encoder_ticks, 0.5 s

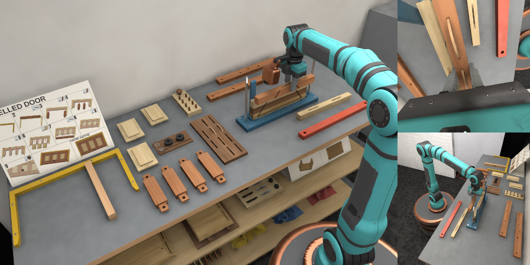R joints 9 -3 103 0 80 -107, 623 -89 157, 0 0 -100, -99 -13 0, 26. Base. Camera -309 616 915, 72 -22 -66, -35 -93 -8
2150,2019,3217,2049,2957,835,26,0,0,2048

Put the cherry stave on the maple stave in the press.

2157,2048,3185,2048,2957,829,0,0,0,2048
